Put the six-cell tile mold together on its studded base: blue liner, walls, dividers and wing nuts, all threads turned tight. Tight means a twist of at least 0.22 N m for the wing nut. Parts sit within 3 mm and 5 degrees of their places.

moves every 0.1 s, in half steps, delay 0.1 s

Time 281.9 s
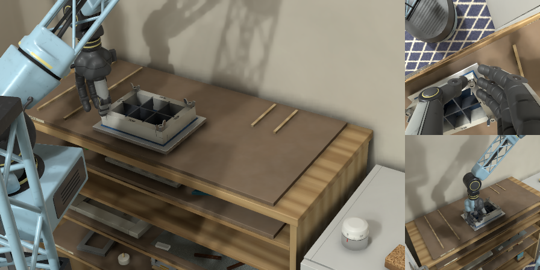C533 R416730652499600503457496590016t500479676i530518678m500519678r470519678e472588579

R500500500500508500500t500505500i500496500m500496500r500495500
R499500501500508500500t500505500i500496500m500496500r500495500
R500500500500508500500t500505500i500496500m500496500r500495500
R499498501500510500500t500501500i500496500m500496500r500495500
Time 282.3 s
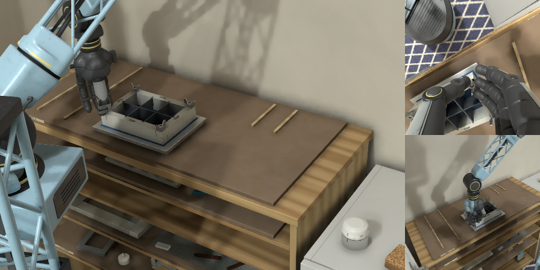C533 R416730652499600503462496592006t500484676i530513678m500514678r470514678e470587579

R500500503500514500500i500496500m500496500r500499500
R500500503500520500500i500496500m500495500
R500500503500530500500t500507497i500499499m500499499r500497498
R500500506500554500500t500516493i500495498m500495498r500491497e475482508
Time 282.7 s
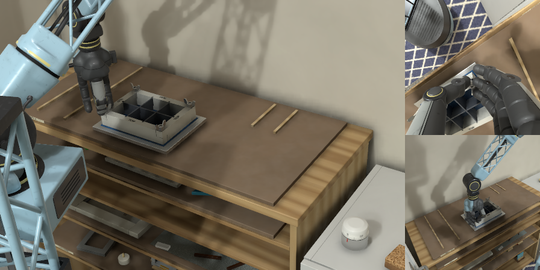C533 R416730653499600503472496596002t500484677i530509678m500510678r470512679e469586580

R501500510500576500500t500524488i500492495m500491495r500487494
R502500511501588499500t500523489i500491496m500488495r500488495e455472516
R503498513501590499500t500521489m500486494e452472515
R506498513501592499500m500484493e451474514
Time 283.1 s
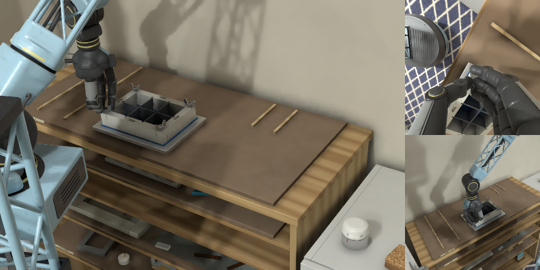C533 R416730654501600503521496598000t500490674i530502674m500511678r470507676e461581582

R509498513501594499500t500520489i500498499m500483492e451474514
R511498512501598499500e451476514
R512498511500600500500e451478514
R515496508499602499500e452480513
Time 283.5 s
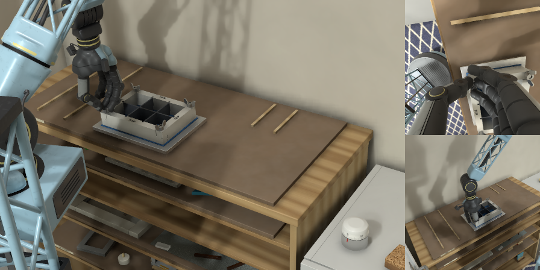C533 R417730656503600502578496562000t500491674i530498673m500511678r470507676e452576585

R517496507500602497500e454480511
R517498504500602497500e455482510
R517496501501602499500e458482507
R516496500501584499500
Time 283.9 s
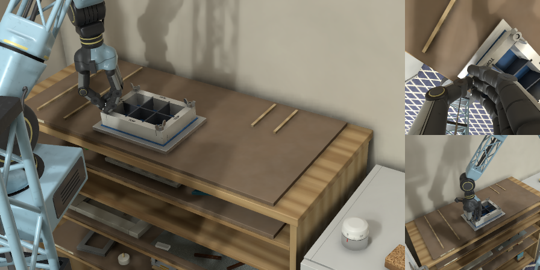C533 R419730657504600499600496493000t500490675i530498672m500510678r470508677e442572588

R511496501500544500500r500488495
R508498501500514500500
hold
hold
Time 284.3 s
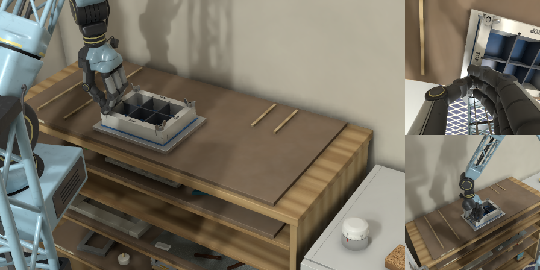C533 R420730657503600498590497456000t500490675i530498672m500510677r470510678e438570589

R510498499499530499500
R513498497499558499500
R513498494501572499500
R513496494501568499500e459484502
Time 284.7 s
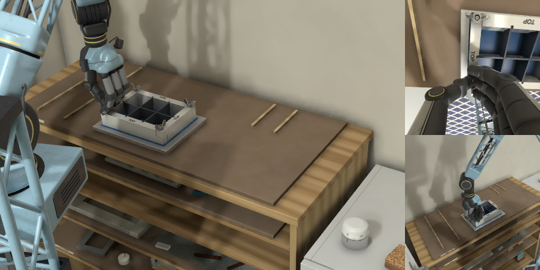C533 R421730656503600497580496440000t500490675i530498672m500510677r470510678e435570589

R512498495500544500500m500486494r500484494e467490502
R509498498499518499500e484496500
Rm500488494r500481492
hold
